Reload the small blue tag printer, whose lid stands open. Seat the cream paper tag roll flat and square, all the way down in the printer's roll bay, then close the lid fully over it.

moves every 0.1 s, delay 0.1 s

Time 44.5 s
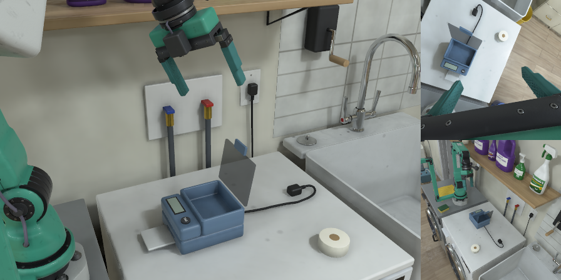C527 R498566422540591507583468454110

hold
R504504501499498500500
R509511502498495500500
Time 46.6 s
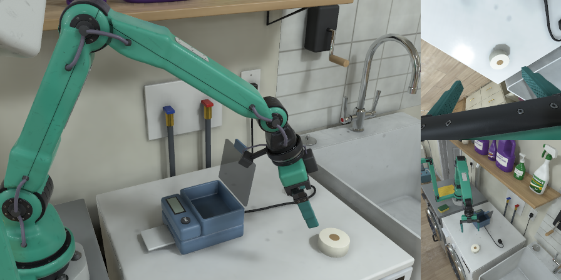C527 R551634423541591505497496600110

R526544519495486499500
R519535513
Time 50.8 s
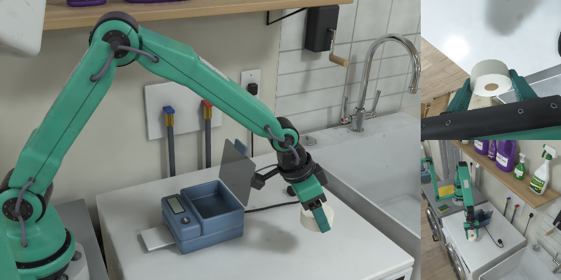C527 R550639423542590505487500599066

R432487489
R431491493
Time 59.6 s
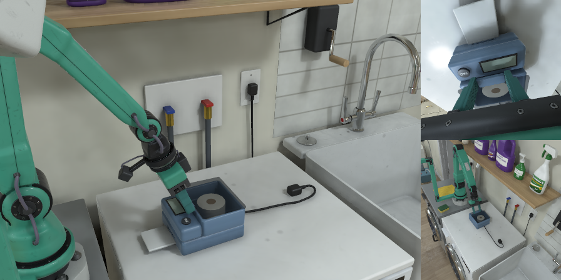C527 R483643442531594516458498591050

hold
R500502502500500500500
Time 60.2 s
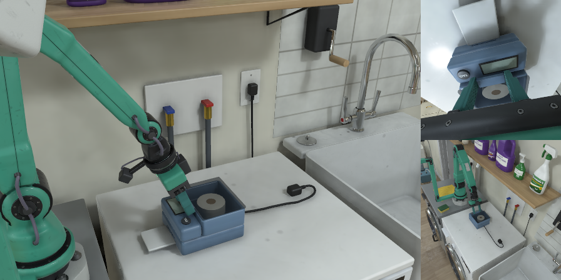C527 R483644442531594516458498591050

R500501502500500500510
R500500502500500500505
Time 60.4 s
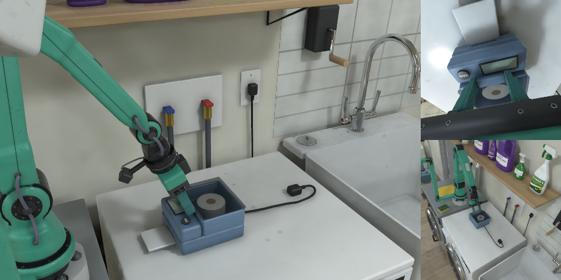C527 R483644442531594516458498591056

hold
hold
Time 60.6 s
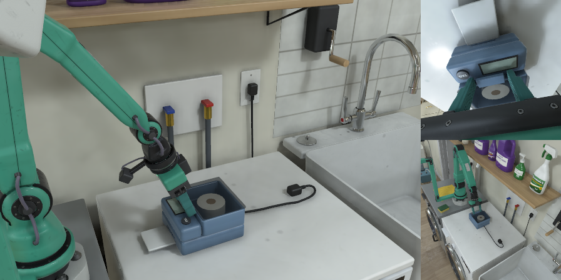C527 R483644442531594516458498591058

hold
hold
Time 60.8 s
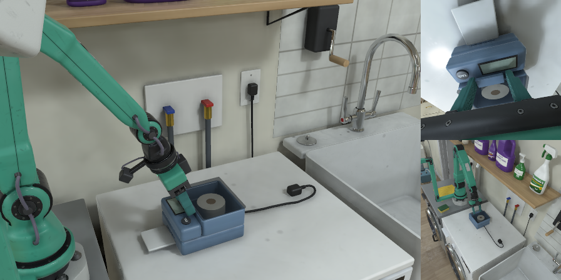C527 R483644442531594516458498591055

R499498500
R499491499
R498481499500500500510
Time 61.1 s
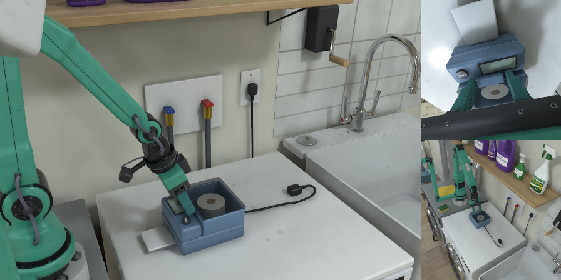C527 R483644442531594516458498591055

R496468497501500498500
R493458496502500497522
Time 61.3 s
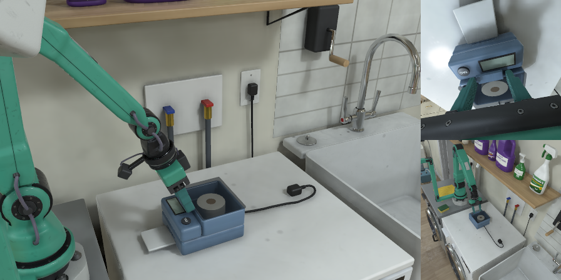C527 R482639442531594516458498591065

R489452494503500495500
R487451493503500495503
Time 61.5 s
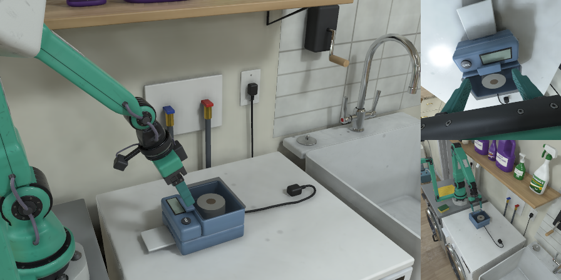C527 R481634442533593517458498591077

R487459493503500495500
R489469494
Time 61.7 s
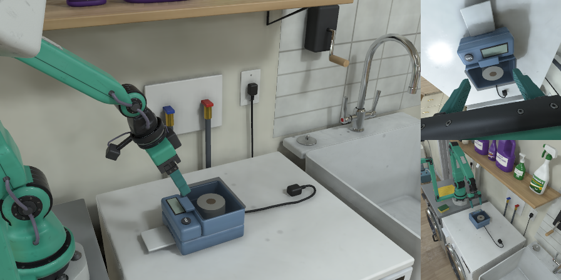C527 R479624440537591519458498591080

R493482496
hold
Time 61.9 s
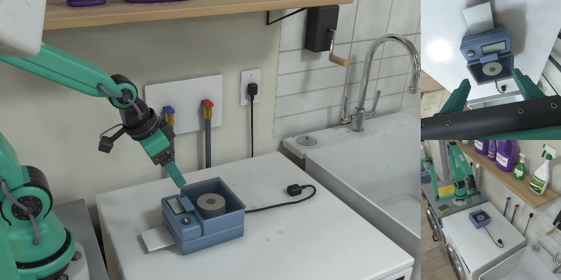C527 R477620439538590520458498591080

R499497500
R500499500500500500500
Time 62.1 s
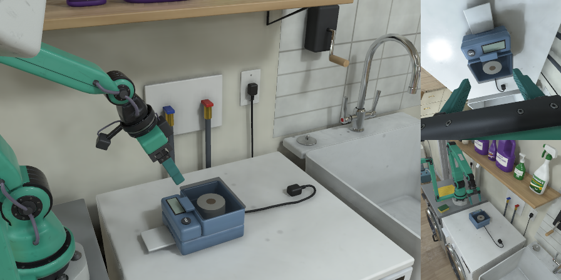C527 R477619439538590520458498591080

hold
R500500500
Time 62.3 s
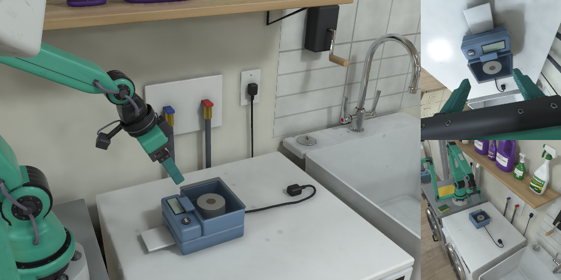C527 R477619439538590520458498591080

hold
hold
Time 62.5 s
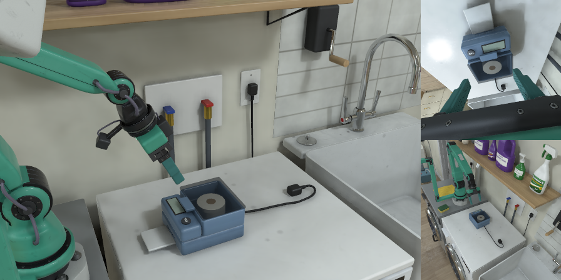C527 R477619439538590520458498591080

hold
hold
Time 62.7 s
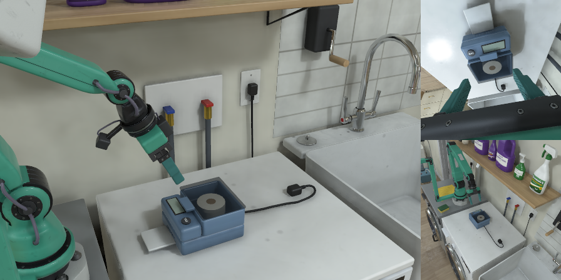C527 R477619439538590520458498591080

hold
hold
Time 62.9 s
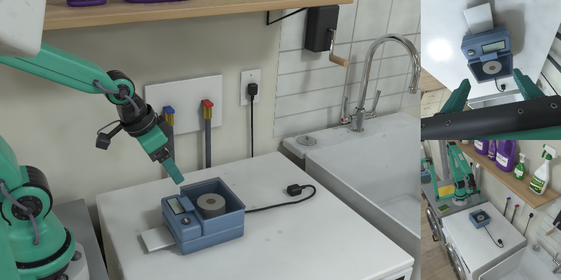C527 R477619439538590520458498591080

done
